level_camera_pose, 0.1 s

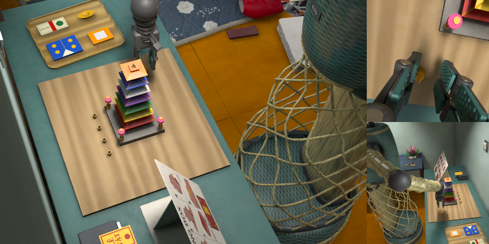R -34 1367 1135, 2 99 -11, -96 -1 -28, 30. Camera 1478, 6 83 55, 100 -7 0
R492842534502599489404499472030

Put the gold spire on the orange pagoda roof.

R491844540500600497406499467041
